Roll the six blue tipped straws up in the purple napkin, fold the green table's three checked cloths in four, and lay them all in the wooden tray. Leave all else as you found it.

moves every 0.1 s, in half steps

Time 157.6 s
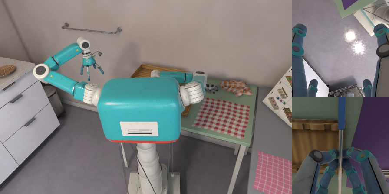C539 R499760563501600500461500592009t500489623i512500623m500511623r489500623e570713551 L396692564500600501600500490126t500573623i573500623m500427623r427500623e339662525

R479490517500482500500
R485496513500478500500
R489498511500478500500
R490498513500478500500
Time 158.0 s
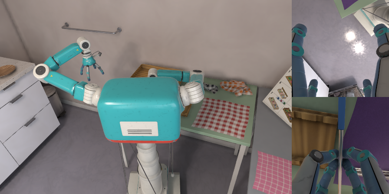C539 R496759567501600500447501585009t500489623i512500623m500511623r489500623e566711553 L396692564500600501600500490126t500573623i573500623m500427623r427500623e339662525

R487498513499476502500
R487498513499476502500
R489498511500476500500
R489498511500478500500
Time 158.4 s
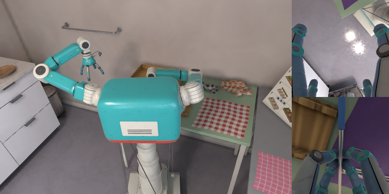C539 R493759570500600499434501575009t500489623i512500623m500511623r489500623e564709554 L396692564500600501600500490126t500573623i573500623m500427623r427500623e339662525

R487498513500478500500
R487498513502476501500
R487498513502476501500
R489498511500478500500
